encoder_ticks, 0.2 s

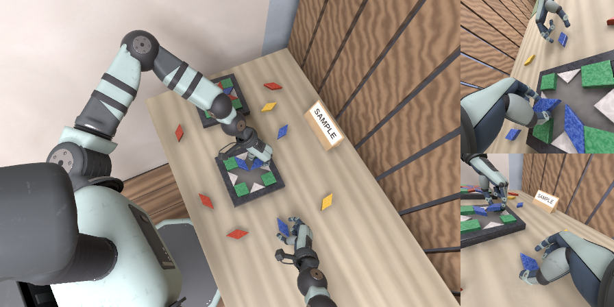R joints 106 60 39 119 3 4 -49, 435 -140 35, -18 57 -81, 96 29 -1, 31, tips 12 9 104, 13 69 105, 6 37 62, -8 34 56. L joints 108 36 53 109 25 4 -76, 488 74 52, 0 0 -100, -56 83 0, 14, tips 12 -21 104, 13 -56 105, 6 -38 53, -8 -36 47. Torso joints 761. Base. Camera 234 -135 906, 21 31 -93, 83 -56 0
3250,2735,2487,3401,2081,2093,1486,31,12,9,104,13,69,105,6,37,62,-8,34,56,3273,2455,2652,3285,2331,2092,1182,14,12,-21,104,13,-56,105,6,-38,53,-8,-36,47,761,0,0,2048

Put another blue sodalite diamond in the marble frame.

3239,2731,2485,3397,2070,2096,1480,31,12,9,104,13,70,105,6,37,62,-8,34,55,3274,2457,2651,3286,2330,2093,1181,0,13,-32,102,14,-45,102,6,-38,52,-8,-35,47,761,0,0,2048
